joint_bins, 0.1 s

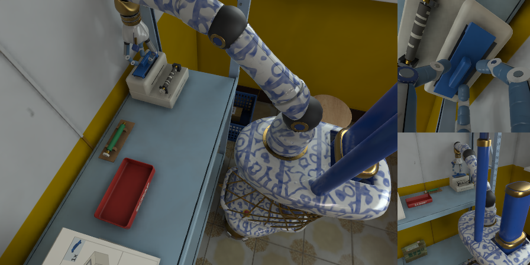R joints 4 43 -16 51 12 87 -13, 631 -111 149, 1 0 -100, 100 -7 1, 41, tips 0 -29 147, 24 14 146, -24 14 147. Torso joints 546. Base. Camera 235 469 715, 16 -49 -85, -96 -28 -2

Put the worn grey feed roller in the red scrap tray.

127 120 127 135 127 129 127 73 128 128 128 128 128 128 128 128 128 128 128 128 128
